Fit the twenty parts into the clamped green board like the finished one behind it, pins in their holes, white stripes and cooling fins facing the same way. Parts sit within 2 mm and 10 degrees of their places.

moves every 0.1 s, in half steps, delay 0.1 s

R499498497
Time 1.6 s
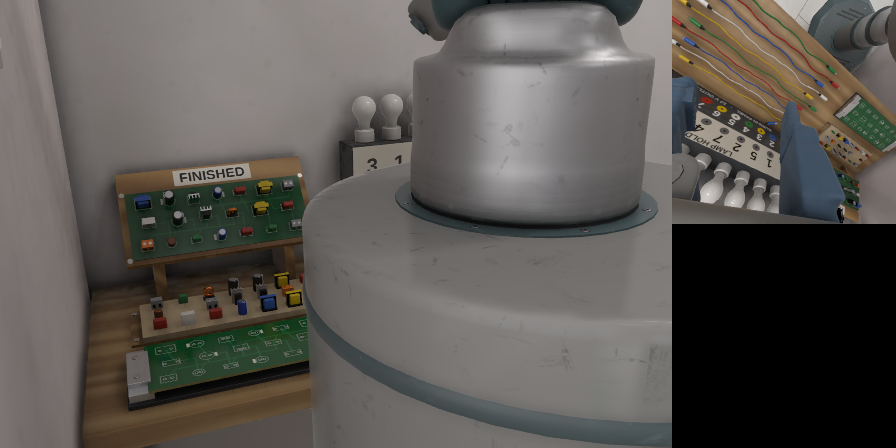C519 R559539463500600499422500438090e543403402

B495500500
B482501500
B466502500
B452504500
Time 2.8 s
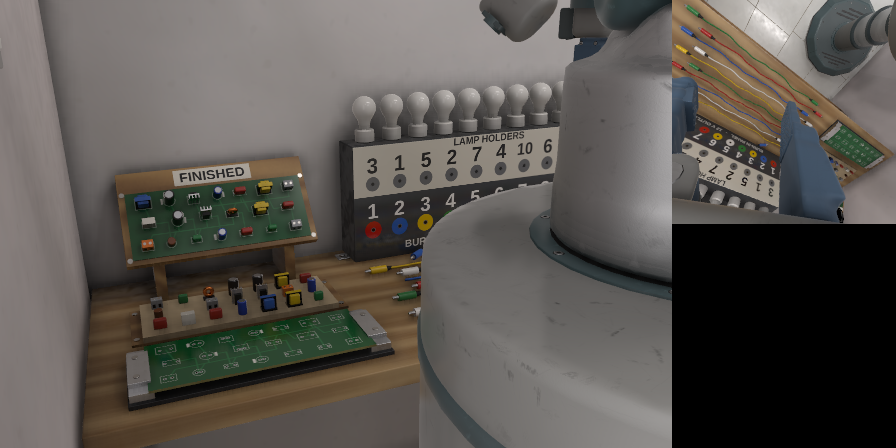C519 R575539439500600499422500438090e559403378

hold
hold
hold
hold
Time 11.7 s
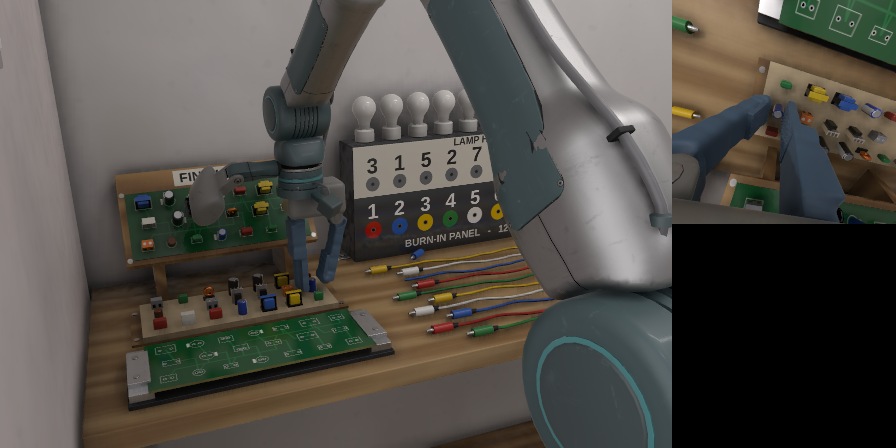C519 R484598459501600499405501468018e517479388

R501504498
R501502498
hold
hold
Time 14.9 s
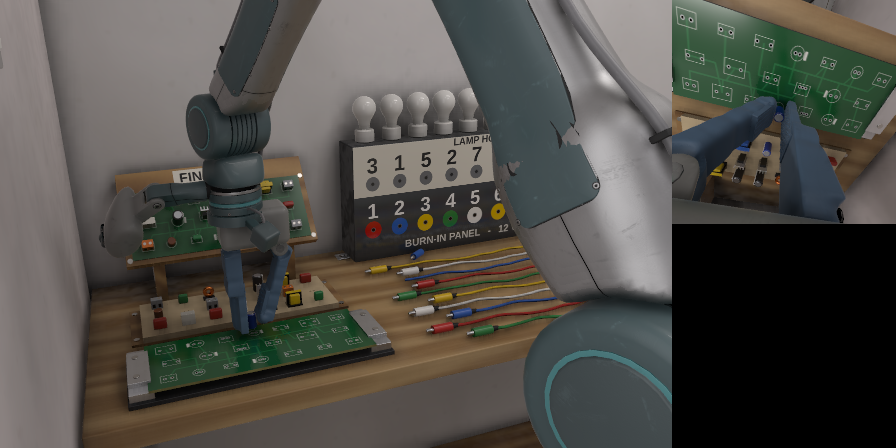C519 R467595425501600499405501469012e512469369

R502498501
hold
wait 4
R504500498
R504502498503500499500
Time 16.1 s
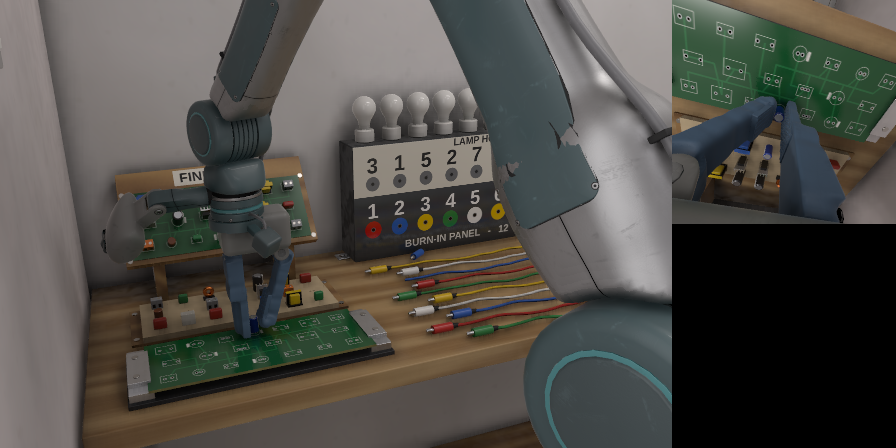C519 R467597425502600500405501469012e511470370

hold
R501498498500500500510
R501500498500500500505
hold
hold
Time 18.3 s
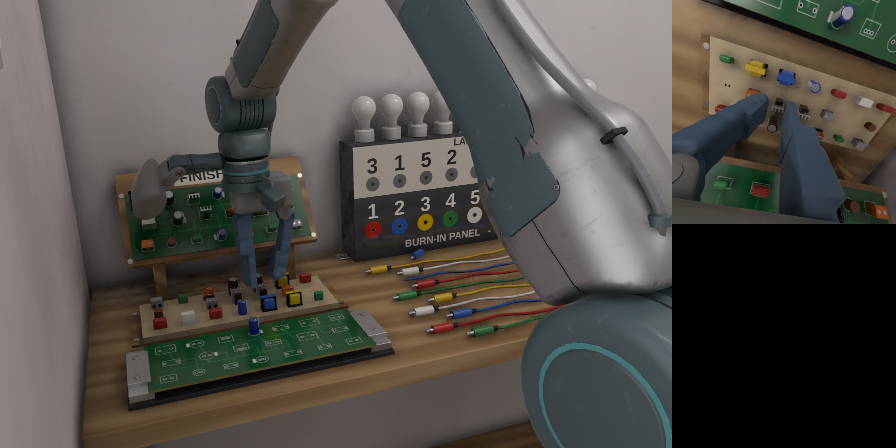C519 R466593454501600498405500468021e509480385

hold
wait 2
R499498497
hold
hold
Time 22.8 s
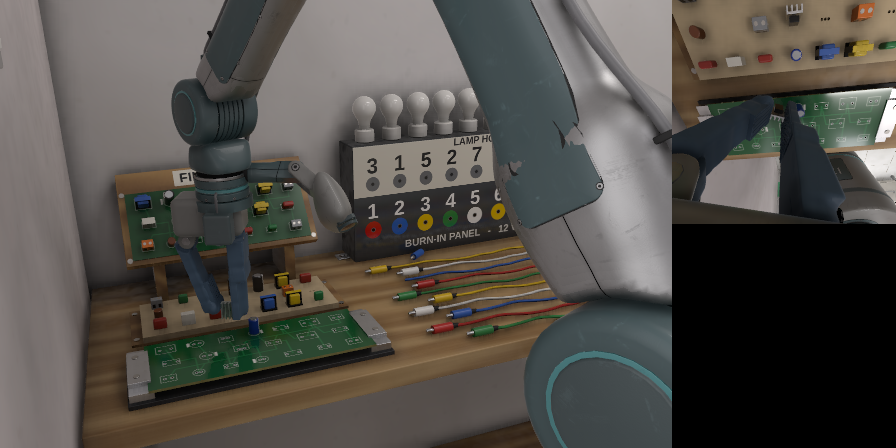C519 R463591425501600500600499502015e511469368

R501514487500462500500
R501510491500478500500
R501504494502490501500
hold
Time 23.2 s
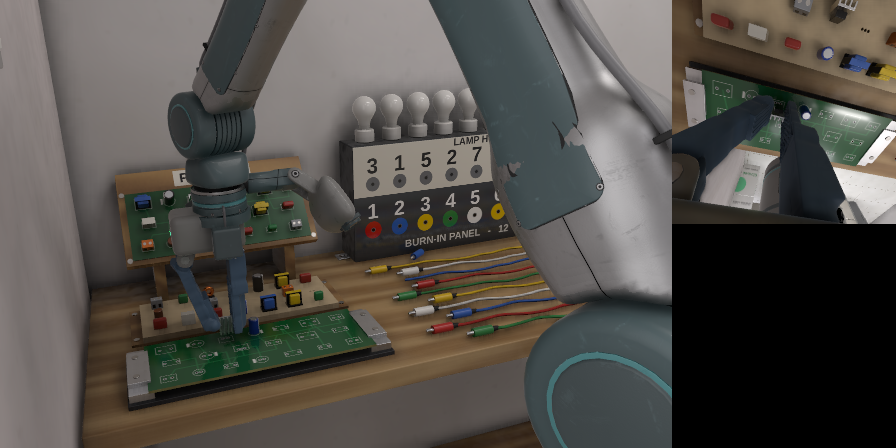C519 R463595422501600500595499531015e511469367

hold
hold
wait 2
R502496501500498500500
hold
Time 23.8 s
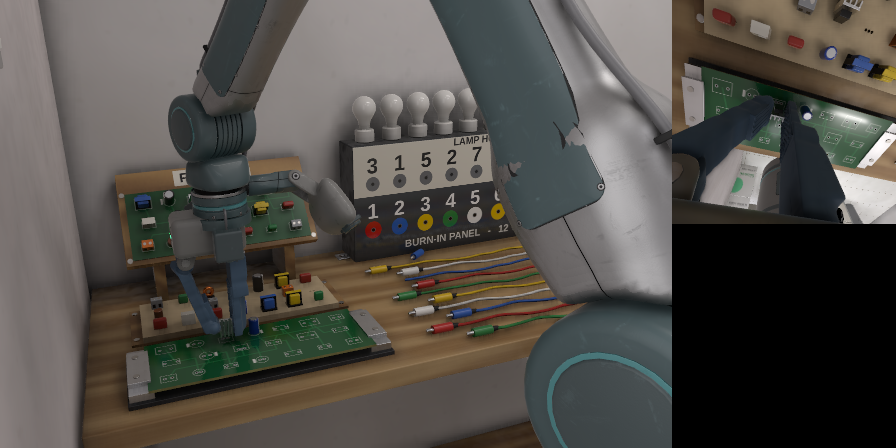C519 R463595422500600501595499532015e511469367

hold
hold
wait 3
R500500500497500501500
R500502500
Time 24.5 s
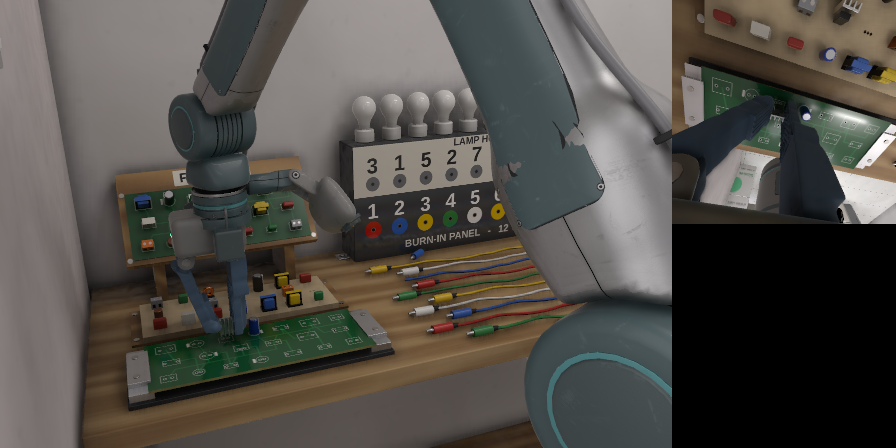C519 R463595422500600501594499533015e511469367

R500506500
R501508498
hold
hold
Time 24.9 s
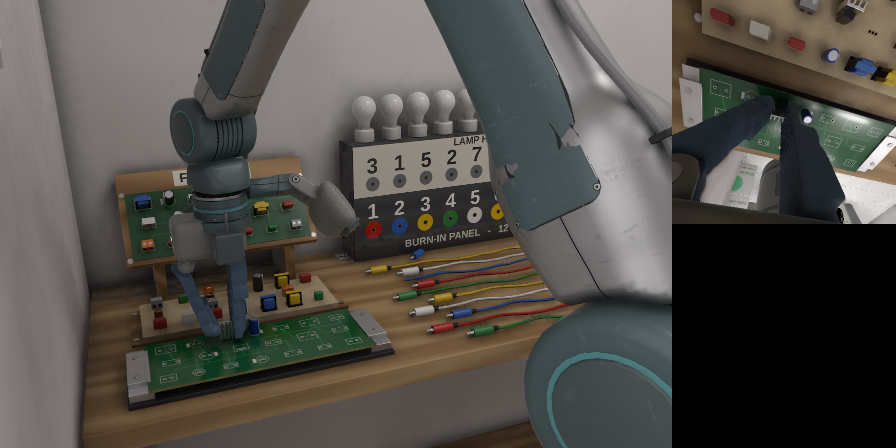C519 R462596422500600499594500533015e510470368

hold
R501500498500500500510
R501500498500500500505
R501500498
hold
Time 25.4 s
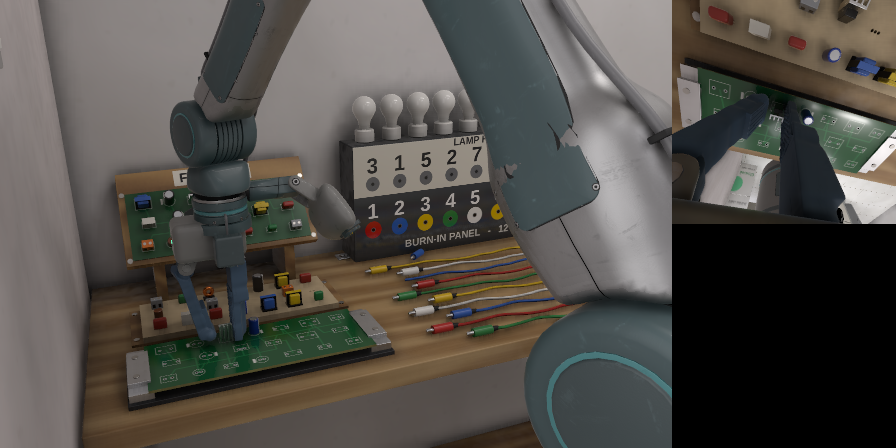C519 R462597422500600499594500533021e510470369

hold
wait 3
R503492499
R503488499
R503480499
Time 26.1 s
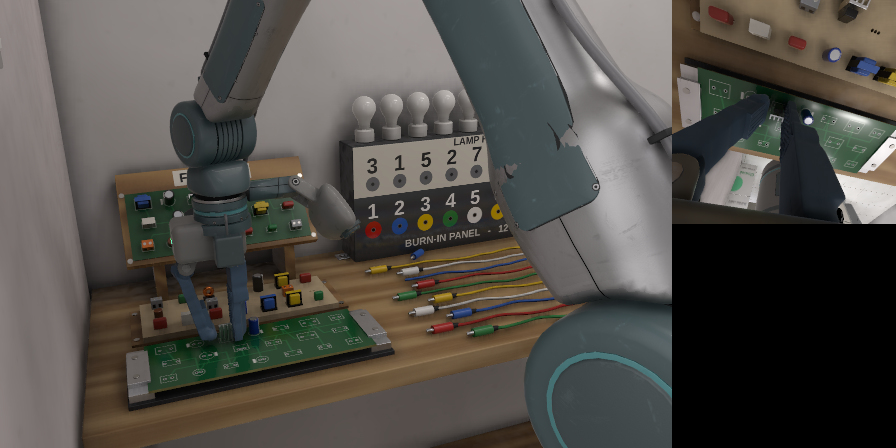C519 R462597422500600499594500533020e510470368

R502476501
R500474504503500499500
R496478514505500496500
R486486540509500489500
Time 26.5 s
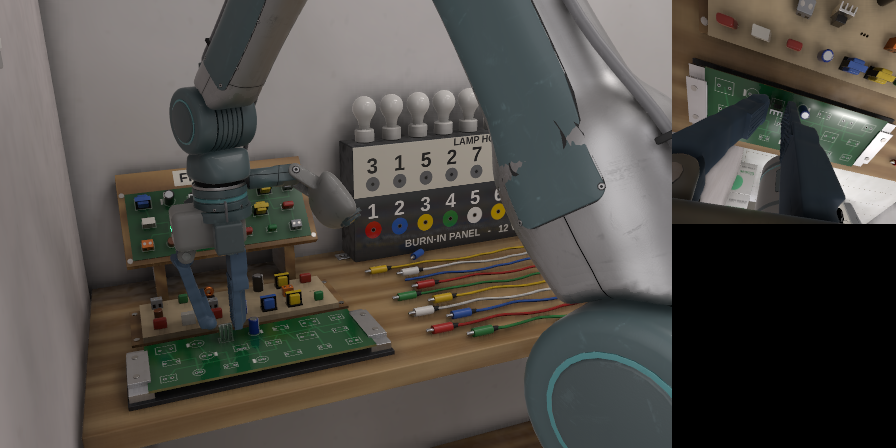C519 R463593423500600500594500533020e511468367

R474494573515500483500
R466506594519500476500
R466512598521498475500
R472516583519498479500
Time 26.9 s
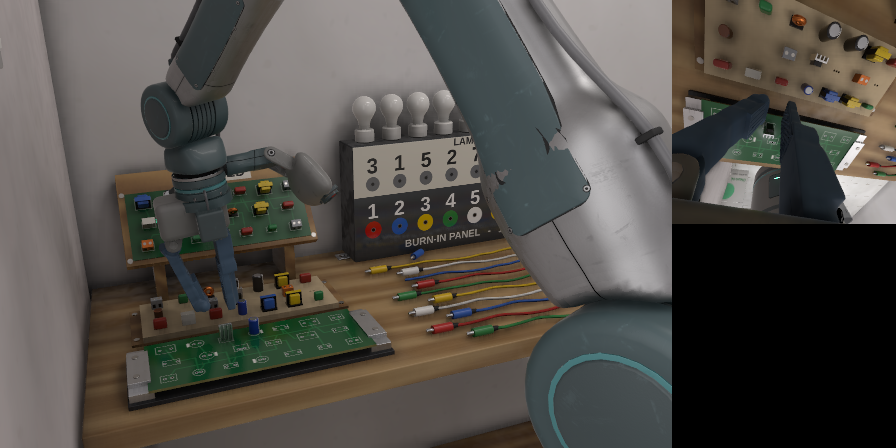C519 R458591435511599508594487533020e505474372

R480514562515498486500
R491508532510500492500
R496502511
hold
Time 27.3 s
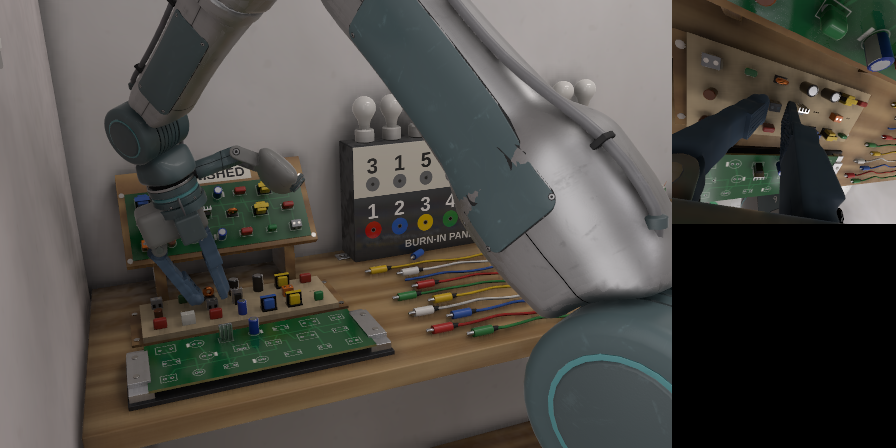C519 R454594448523596518591473531020e496483379

hold
R503498499
hold
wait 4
R503506499
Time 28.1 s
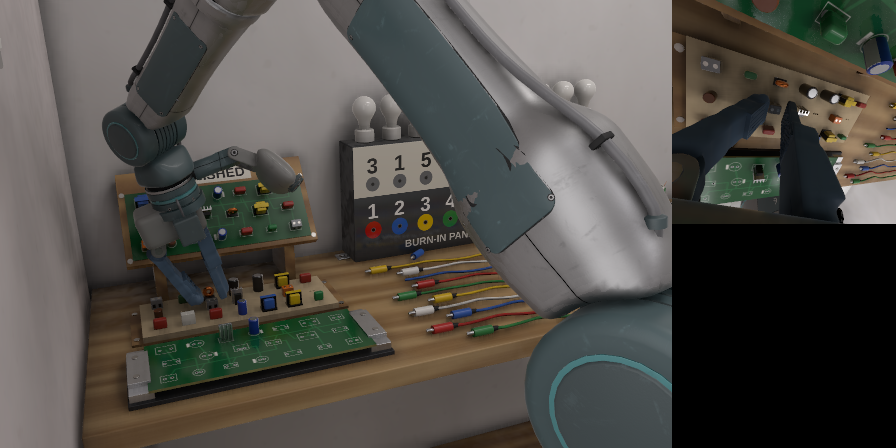C519 R454595449523596519591472531020e496483379

R503514499
R503516499
R501512498
R501506498
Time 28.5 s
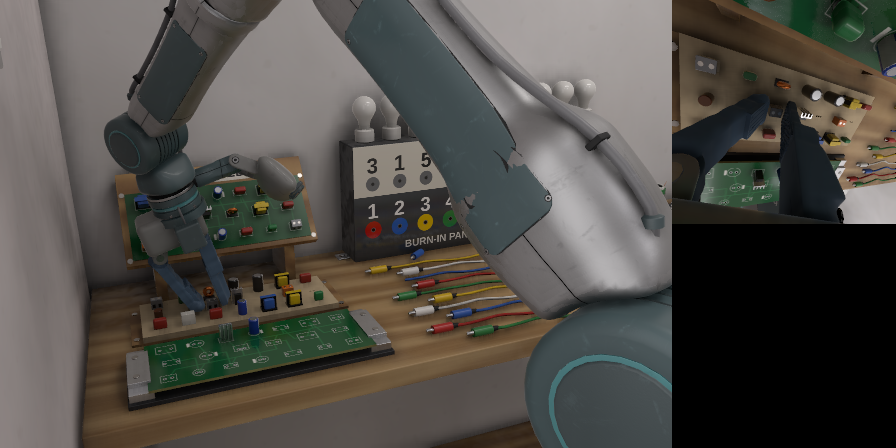C519 R454597449523596518591472531020e495484379

hold
hold
R501498498500500500489
hold
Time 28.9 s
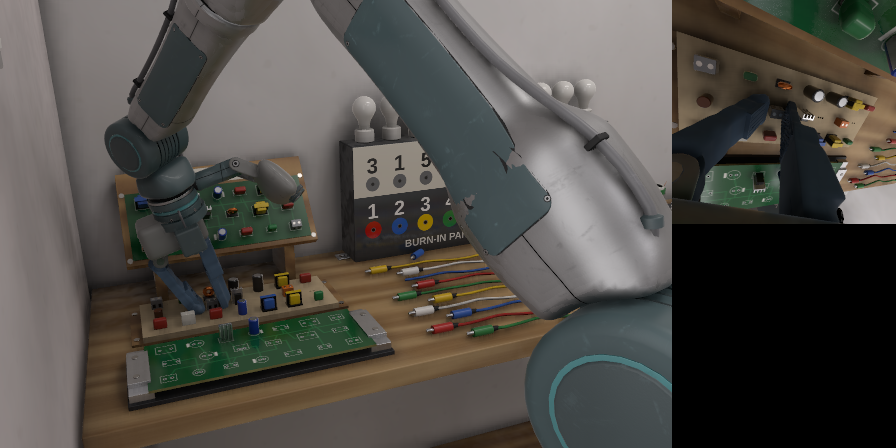C519 R454598449523596519591472531020e495485380

hold
hold
R503498499
R503498499500500500494
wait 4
R501488498
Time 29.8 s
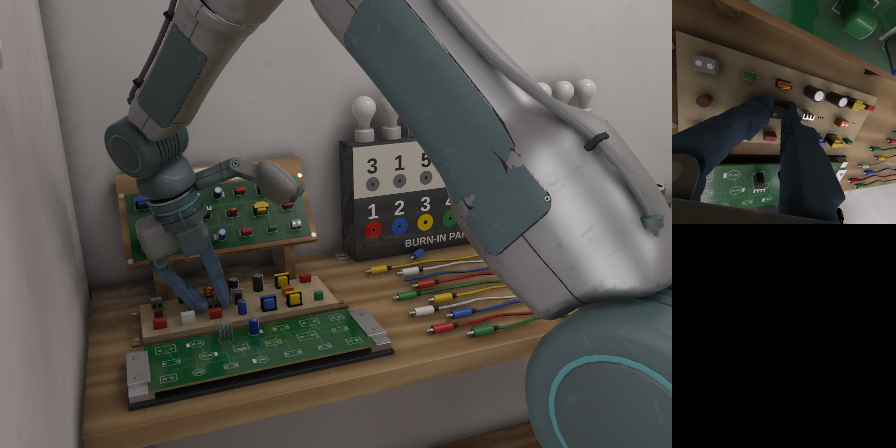C519 R454598449523596518591472531015e495485380

R504476498
R516462496
R538460490
R572468480
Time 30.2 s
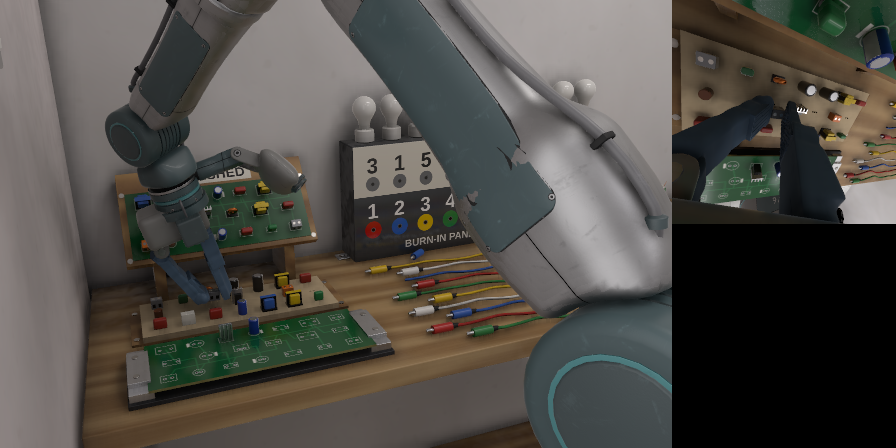C519 R456594448523596519591472531015e496483378

R601482471
R620492466
R624498462
R623504463
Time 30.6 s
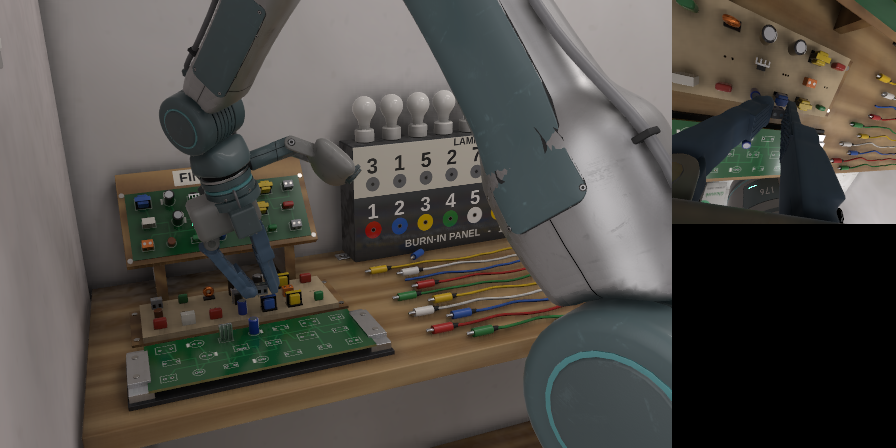C519 R475591442522596519591473531015e508473373

R615512465
R588518473
R558518480
R527510490
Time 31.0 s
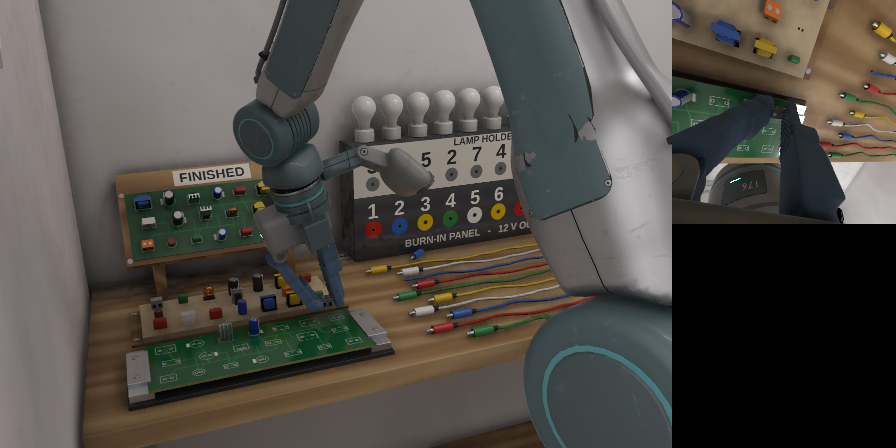C519 R496594436522596519591473531015e519466367

hold
R501498498
hold
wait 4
R501498498502502501500
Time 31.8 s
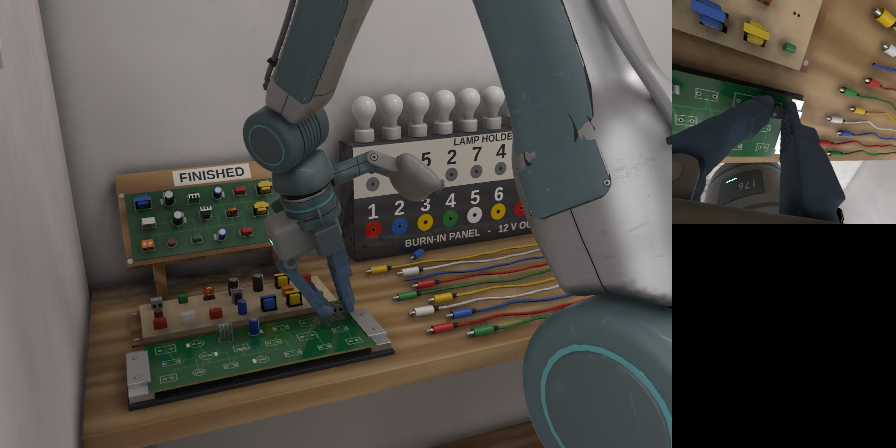C519 R498595436523596518591472531015e520466367

R502500501
R502504501500502500500
R503508499
R501506498
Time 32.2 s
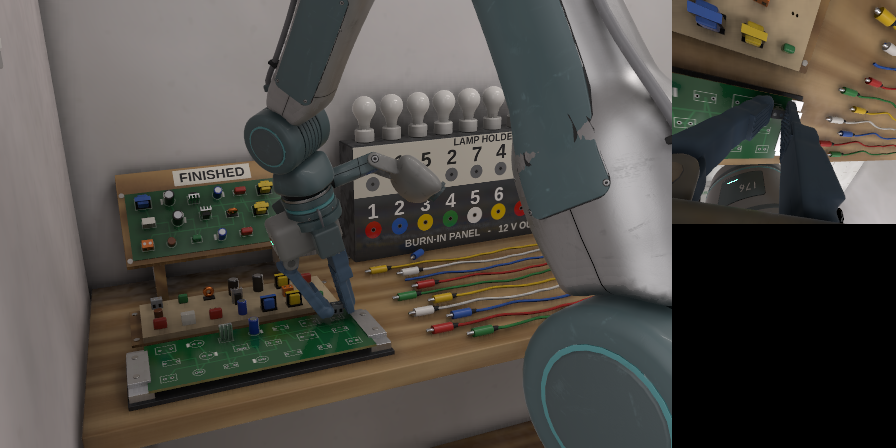C519 R498596436523596518591472530015e520466368

hold
hold
R501498498500500500510
R501500498500500500505
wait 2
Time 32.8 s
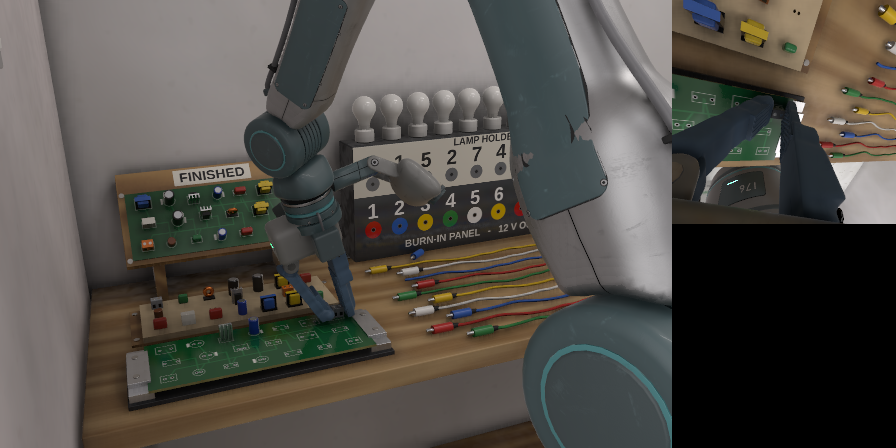C519 R498597436523596518591472530015e519467369

hold
hold
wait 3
R501490498
R500480500
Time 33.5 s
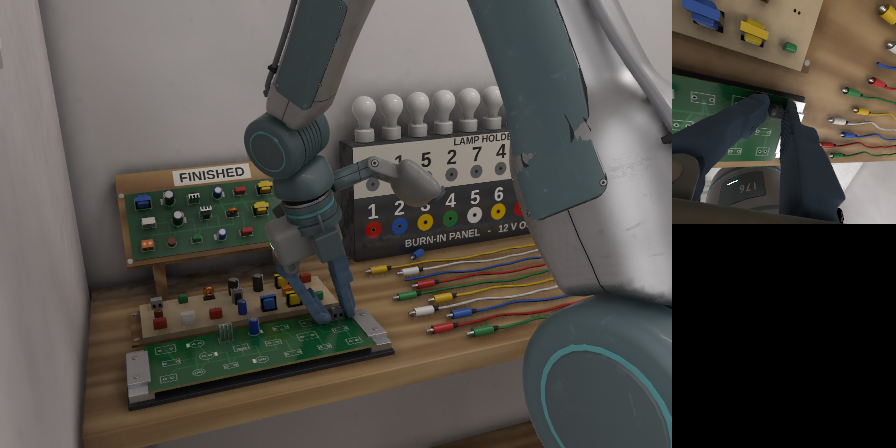C519 R498597436523596518591472530020e519467369

R495474509501500503500
R487478518
R476486530500500504500
R466494538497500505500
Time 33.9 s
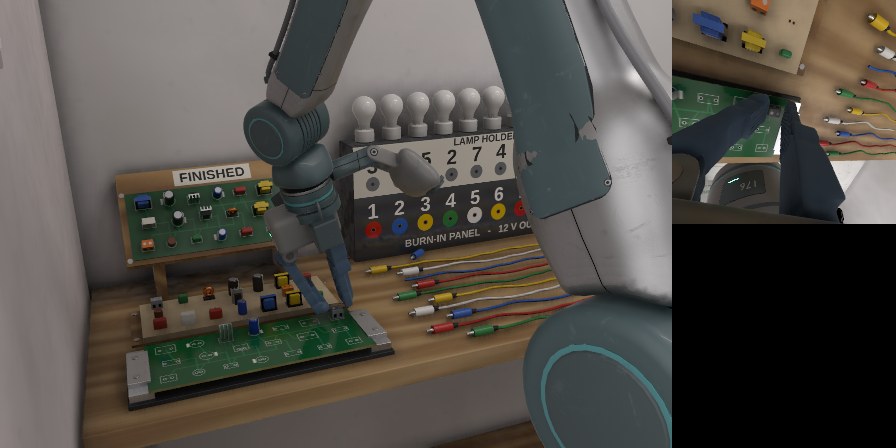C519 R497593438522596518592473530020e520466368

R461498547499498506500
R459498550499498506500
R459498550499498506500
R459498550499500506500
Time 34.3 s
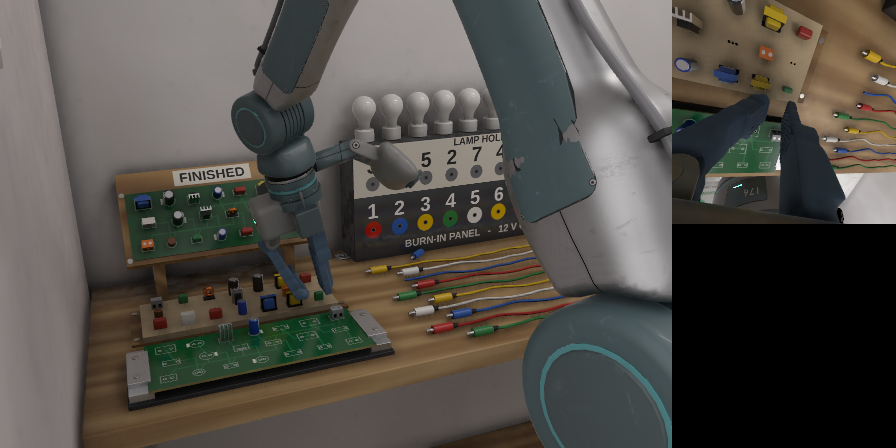C519 R489593447518597517592477531020e517470373

R461500547499500506500
R465504540499500506500
R474508529
R484508519500498504500
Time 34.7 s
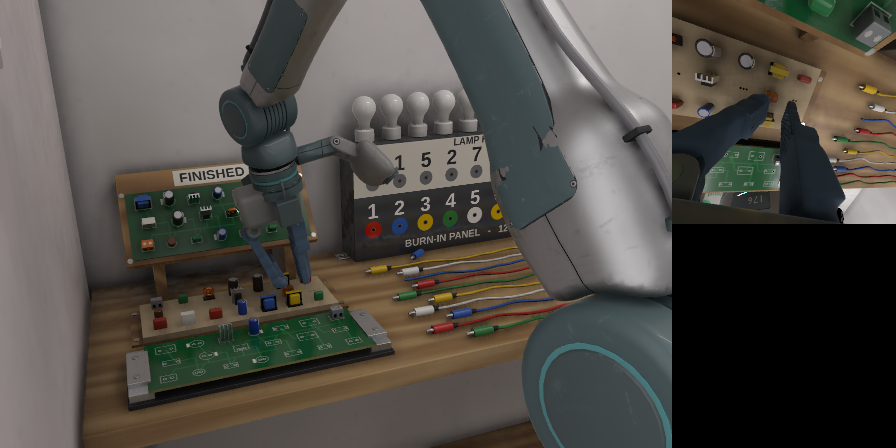C519 R482593456515598515593481531020e513475380

R493504508
hold
R499498497
hold
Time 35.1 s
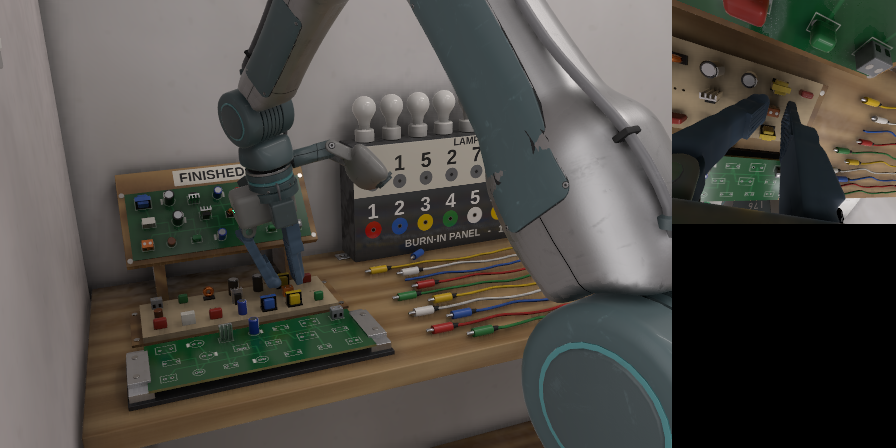C519 R480595459513598515593483532020e512477382

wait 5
R501506498
R501516498
R501518498
R499512497
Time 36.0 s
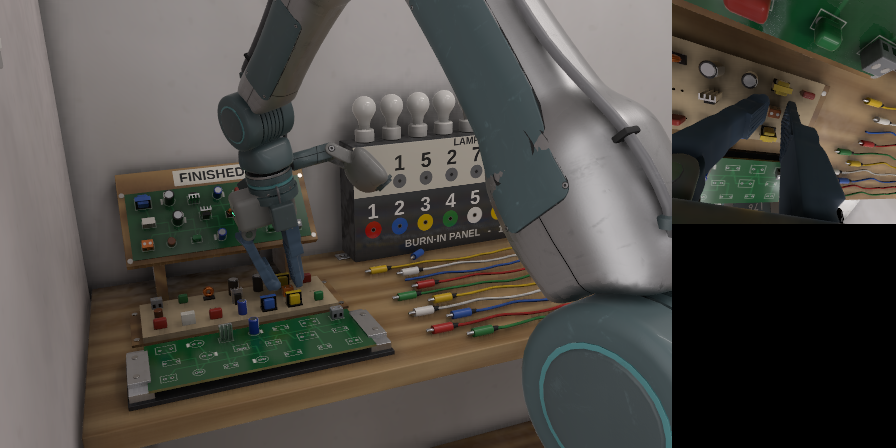C519 R479596459513598515593483532020e512478383

R499506497
R501504498
hold
hold
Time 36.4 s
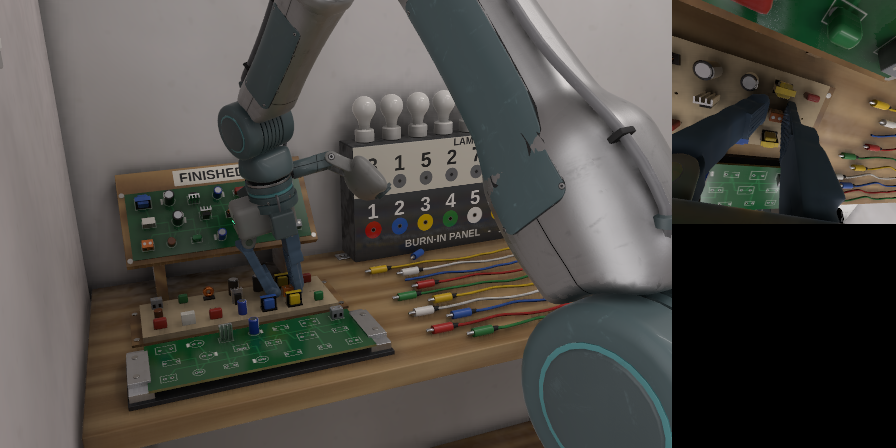C519 R479599459513598515593483532020e511478384

R501496498500500500489
hold
hold
R499498497
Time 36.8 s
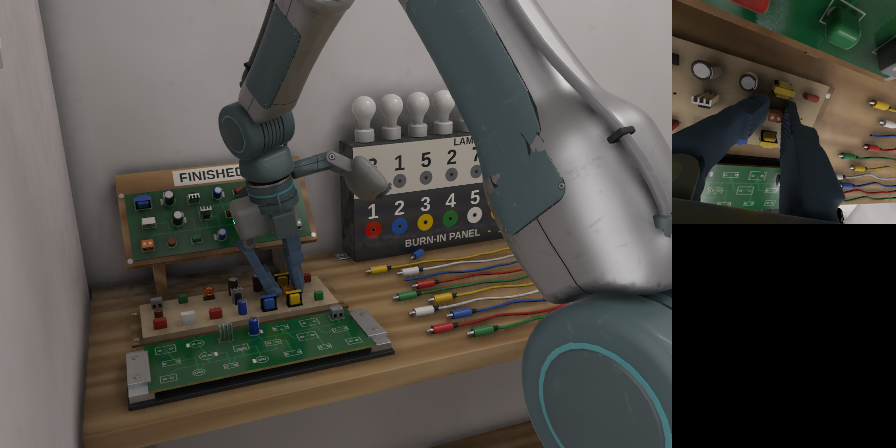C519 R479598459513598515593483532016e511478384

hold
hold
R501498498
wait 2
R501486498
R499474495
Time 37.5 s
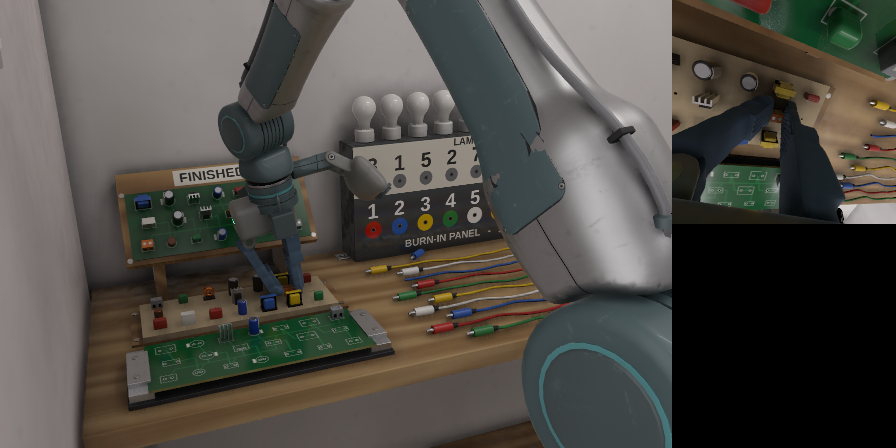C519 R479598459513598515593483532015e511478384

R492458482
R483452465
R472458442500502500500
R459472420
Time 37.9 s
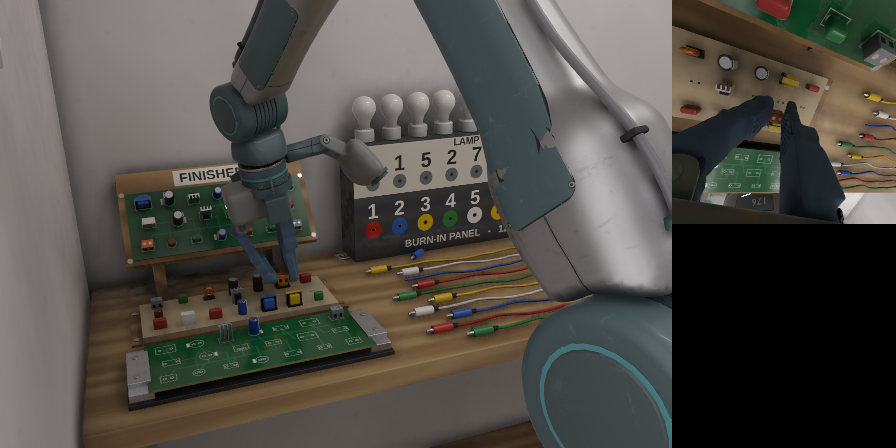C519 R477591454513598515593483532015e512475380

R449488401500502500500
R445494392
R443498388
R443500388497502501500
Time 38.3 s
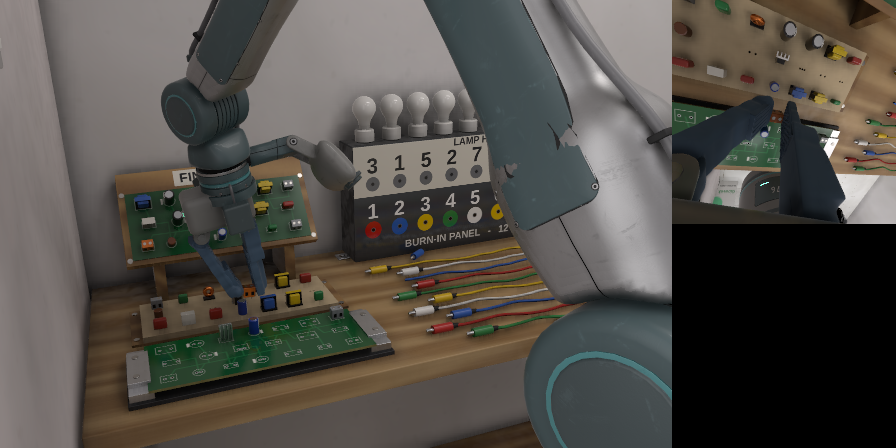C519 R467589435513598516593482531015e510470369

R443502388
R445502389497502501500
R450512399
R459524416
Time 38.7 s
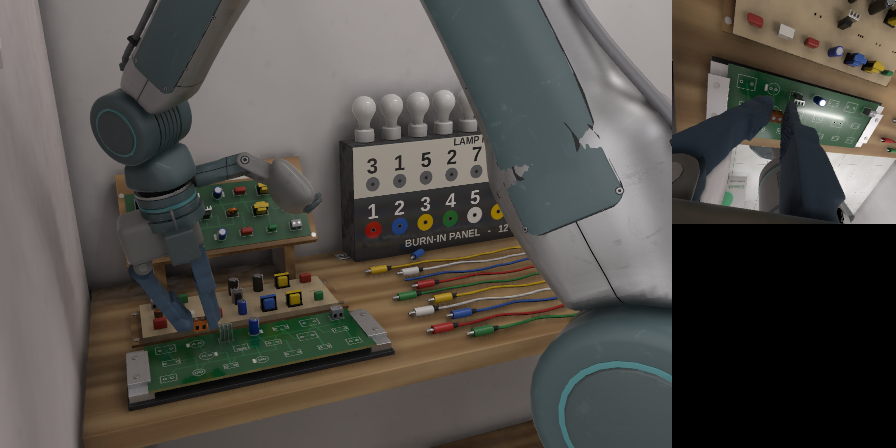C519 R455589413514598516594482530015e506467359

R472530442497502501500
R483526462
R492514482
hold
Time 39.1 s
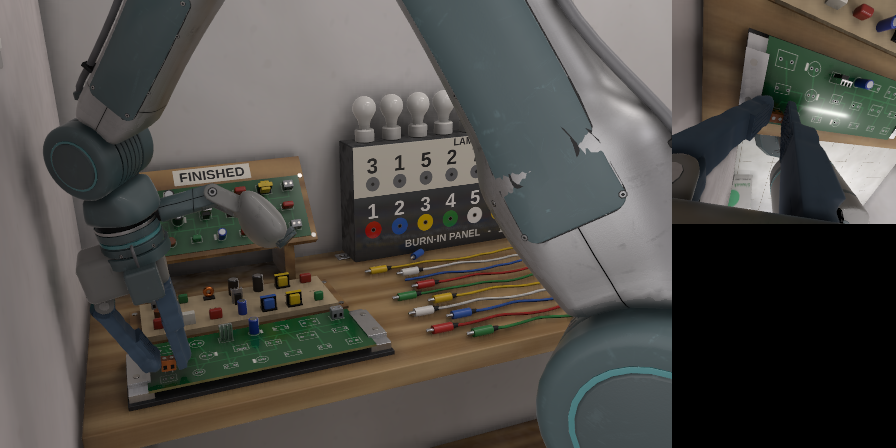C519 R450595403514598515594482529015e501468355

hold
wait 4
R503500499
R504500500502498501500
R504504500
